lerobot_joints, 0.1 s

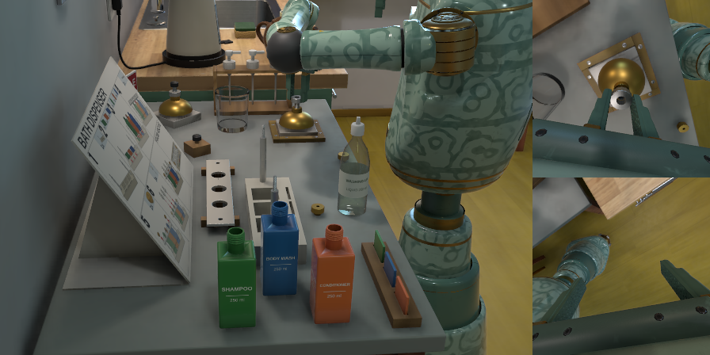R joints 50 126 -28 137 157 -106 57, 215 -410 262, 1 0 -100, 0 -100 0, 110. L joints 88 5 -87 96 -134 115 122, 387 -46 103, 0 0 -100, -94 34 0, 29. Torso joints 408. Base. Camera 106 1564 651, 20 -88 -43, -97 -22 1
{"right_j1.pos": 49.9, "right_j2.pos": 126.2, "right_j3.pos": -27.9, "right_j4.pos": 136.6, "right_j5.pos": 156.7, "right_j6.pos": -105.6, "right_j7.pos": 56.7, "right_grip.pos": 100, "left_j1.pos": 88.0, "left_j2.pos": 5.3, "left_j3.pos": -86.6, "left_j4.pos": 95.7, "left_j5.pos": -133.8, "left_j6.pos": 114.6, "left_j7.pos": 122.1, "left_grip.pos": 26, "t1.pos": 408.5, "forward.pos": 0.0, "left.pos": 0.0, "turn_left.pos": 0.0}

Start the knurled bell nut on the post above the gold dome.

{"right_j1.pos": 49.9, "right_j2.pos": 126.2, "right_j3.pos": -27.9, "right_j4.pos": 136.6, "right_j5.pos": 156.7, "right_j6.pos": -105.6, "right_j7.pos": 56.7, "right_grip.pos": 100, "left_j1.pos": 87.3, "left_j2.pos": 5.4, "left_j3.pos": -87.0, "left_j4.pos": 95.7, "left_j5.pos": -134.3, "left_j6.pos": 113.9, "left_j7.pos": 122.3, "left_grip.pos": 0, "t1.pos": 408.5, "forward.pos": 0.0, "left.pos": 0.1, "turn_left.pos": 0.0}
